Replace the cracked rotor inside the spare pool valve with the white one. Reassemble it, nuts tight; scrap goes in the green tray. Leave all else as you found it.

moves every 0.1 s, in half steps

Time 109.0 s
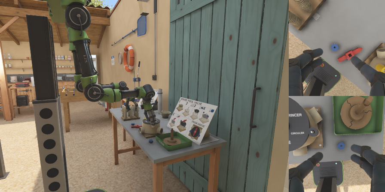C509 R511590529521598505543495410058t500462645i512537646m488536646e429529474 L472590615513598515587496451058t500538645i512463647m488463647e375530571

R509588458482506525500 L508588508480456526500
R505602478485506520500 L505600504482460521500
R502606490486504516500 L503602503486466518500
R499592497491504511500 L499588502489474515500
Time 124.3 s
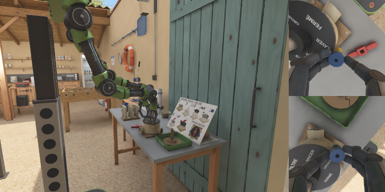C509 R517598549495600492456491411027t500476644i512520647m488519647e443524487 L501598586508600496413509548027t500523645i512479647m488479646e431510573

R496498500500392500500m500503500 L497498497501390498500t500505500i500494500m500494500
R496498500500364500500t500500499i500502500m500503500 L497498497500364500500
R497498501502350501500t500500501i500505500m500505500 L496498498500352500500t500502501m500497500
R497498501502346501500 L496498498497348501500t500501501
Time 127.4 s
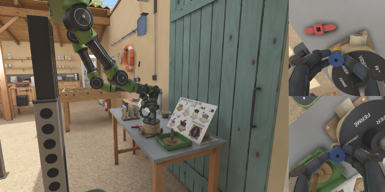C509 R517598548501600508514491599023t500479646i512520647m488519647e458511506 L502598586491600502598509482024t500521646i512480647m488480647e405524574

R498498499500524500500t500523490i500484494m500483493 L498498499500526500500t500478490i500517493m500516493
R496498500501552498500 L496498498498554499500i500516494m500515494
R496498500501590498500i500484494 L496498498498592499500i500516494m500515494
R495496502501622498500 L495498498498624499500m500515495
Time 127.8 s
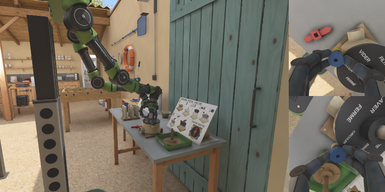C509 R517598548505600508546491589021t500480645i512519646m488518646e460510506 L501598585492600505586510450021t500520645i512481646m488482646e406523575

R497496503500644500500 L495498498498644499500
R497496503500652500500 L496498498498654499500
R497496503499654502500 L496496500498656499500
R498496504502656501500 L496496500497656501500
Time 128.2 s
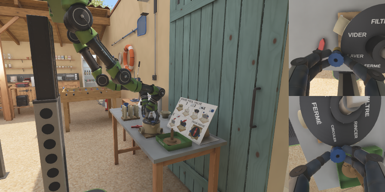C509 R517598548510600502594490534021t500480645i512519646m488518646e464509504 L501598585498600510528510405021t500520645i512481646m488482646e415519578

R498498504502656501500 L496496500497656501500
R500498504502656501500 L497496503497656501500
R501498503502656501500 L497496503499656502500
R501498503503656499500 L497496503499656502500
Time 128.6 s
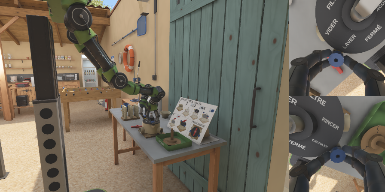C509 R517598549508600494585490448021t500480645i512519646m488518646e459515497 L501598585506600508443510418021t500520645i512481646m488482646e427512580

R501498503503656499500 L497496503501656503500
R502498501503656499500 L498496504501656503500
R503498499503658499500 L499496502501656503500
R503498499502654496500 L499496502501652503500
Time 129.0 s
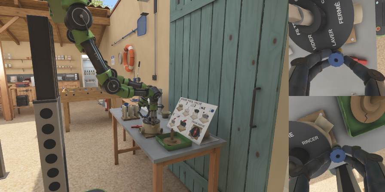C509 R517598549498599490502490401021t500480645i512519646m488518646e449521490 L501598586510600499401510504021t500520645i512481646m488482646e433508577

R501498498502632496500 L499496502502632501500
R501498498502602496500 L497496501504604502500
R500498500502564496500 L497496501504566502500
hold
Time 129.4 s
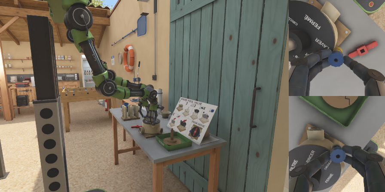C509 R517598549494600492451491413021t500481645i512519646m488518646e443524487 L501598586507600495416509554021t500520644i512481646m488482646e430510573

Lt500486495i500512496m500510497
hold
Li500511496
hold
R499496497
hold
L496496498
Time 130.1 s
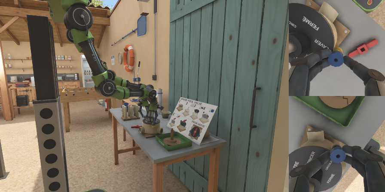C509 R517598549495600493447491416021t500481645i512519646m488518646e442524487 L501598586507600495419508558022t500520645i512481646m488481646e430511573

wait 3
Rt500511496i500492497m500491497 Lt500493498i500506498m500505498
R498498499500498500500t500501500i500499500m500499500 L496496498500496500500t500501500i500501500m500501500
R498498499500476500500t500499500i500501500m500501500 L496496498500476500500t500501500i500499500m500499500
R496498498500448500500t500497500i500502500m500502500 L496496498500448500500t500502500i500497500m500498500
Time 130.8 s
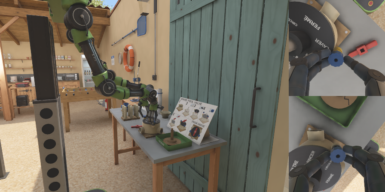C509 R517598549496600492452491413025t500478645i512521647m488520647e443524487 L501598586507600496415508552026t500522645i512479647m488479647e430510573

R496498498500408500500t500497500i500503500m500503500 L497498497500408500500t500503500i500496500m500497500
R494498499499376502500t500495500i500505500m500506500 L497498497500378500500t500505500i500495500m500495500
R495498502502356501500t500495500 L496498498500358500500m500495500
R497498503502348501500t500495500i500503500 L496496498498348499500
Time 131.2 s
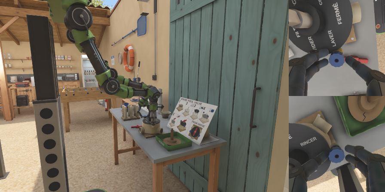C509 R517598548502599490519490402036t500473645i512525647m488525647e448522489 L501598586509600502401509487035t500527645i512474647m488475647e434507576

R497496501504346502500t500498500 L496498498498346499500
R496496500501344503500 L496498498498344499500
R495496498501344503500t500501500 L497498497497344501500
R495496498501346503500 L497498497497344501500
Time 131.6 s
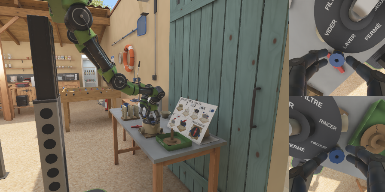C509 R517598549509599496588490454037t500472645i512526647m488526647e458516495 L501598586504600509449510415036t500527645i512474647m488474647e428511580

R495496498498346504500 L499496497498346499500
R495496498498346504500 L499496497498346499500
R497496497497344501500 L499498497499346497500
R497496497497344501500 L500498500499344497500
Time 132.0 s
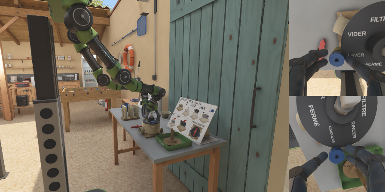C509 R517598549509600504591490540037t500472645i512526647m488526647e464509503 L501598586496600509534510406036t500527645i512474647m488474647e417518579

R498496495497346501500 L500498500500344496500
R500496496497350501500 L500498500502348496500
R498498495498370499500 L500498500502370496500
R500498496498396499500 L503496499502398496500
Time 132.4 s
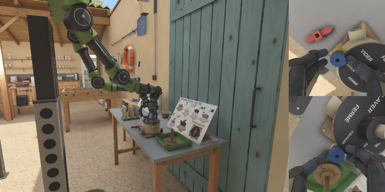C509 R517598548503600509533490594037t500472645i512526647m488526647e461509506 L501598586490599503592510462036t500527645i512474647m488474647e407523576

R499498497498436499500 L503496499502438496500
R499498497498468499500 L503498499502468496500
hold
hold
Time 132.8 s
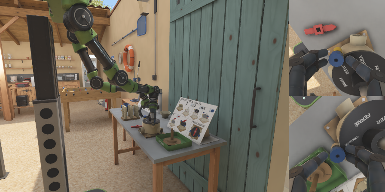C509 R517598548501600509513491599037t500472645i512526647m488526647e458511506 L502598586491600502598509481036t500527645i512474647m488474647e405524574

hold
L496498498
hold
hold
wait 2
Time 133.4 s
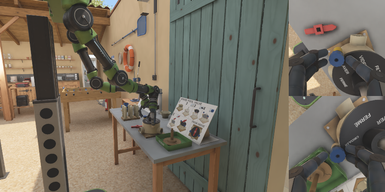C509 R517598548501600509513491599037t500472645i512526647m488526647e458511506 L501598586492600502598509481036t500527645i512474647m488474647e404524574

Rt500505500i500495500m500494500 Lt500496500i500505500m500505500
L498498499500502500500
Ri500495500m500494500 Lt500496500i500505500m500505500
Rt500504500i500495500m500494500 L498498499500500500500t500496501i500505500m500505500
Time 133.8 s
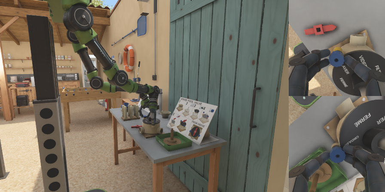C509 R517598548501600509513491599027t500477645i512521647m488521647e458511506 L501598586492600502598509481028t500523645i512479647m488478647e405524574

Rt500504500i500495500m500494500 Lt500496500i500505500m500505500
Rt500499500i500498500m500499499 Lt500501500i500505500m500505500
Rt500507498i500494498m500494498 Lt500499500i500501500m500501500
R497498497500504500500t500515494i500489496m500488495 L498498499500504500500t500490497i500506498m500506498
R497498497500526500500t500522491i500484494m500483494 L501500498500524500500t500482493i500511495m500512495
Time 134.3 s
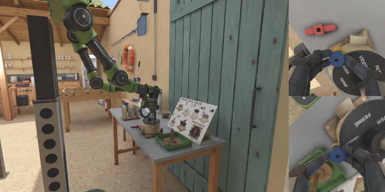C509 R517598548502600509515491599022t500480645i512519647m488519647e458511506 L501598586492600502598509480023t500522645i512482647m488481647e405524574

R496496498500554500500t500520492i500484494 L501500498499552502500t500477490i500516493m500516493
R497496501500592500500t500517494i500485495 L499498497499592502500t500479491i500515494m500516494
R497496501500622500500t500512496i500488496m500487496 L497498497500624500500
R497496501500642500500 L497498497498644499500m500516494
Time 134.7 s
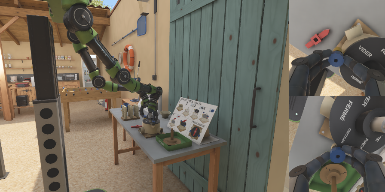C509 R517598548506600507563491577022t500480645i512518646m488518647e462509507 L501598586492599507574510433021t500520644i512482646m488482646e408523576

R497496501500652500500t500515494i500488495m500486495 L496498498498652499500i500515494
R497496501500654500500t500518493i500486495m500485495 L496498498498654499500
R497496501500656500500t500520492i500485495m500484494 L496498500497656501500
R497496501502656501500 L496498500497656501500
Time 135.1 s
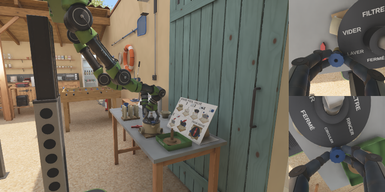C509 R517598549510600499600490501021t500480645i512518646m488518647e463510502 L501598585501599510495510401021t500520644i512482646m488482646e418517579

R498498499502656501500 L496498500497656501500
R500498500502656501500i500485494 L497498503499656502500
R500498500502656501500 L497498503499656502500
R500498500503656499500 L497498503501656503500
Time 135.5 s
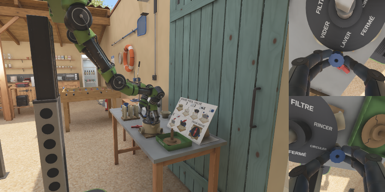C509 R517598549506600492571490430021t500480645i512518646m488518647e457517495 L501598585508600506426510433021t500520645i512483646m488482646e430510579

R500498500503656499500 L497496503501654503500
R500498500502656496500 L498498504504654502500
R501498498502652496500 L498498504504652502500
R500498500502632496500 L498498504504632502500
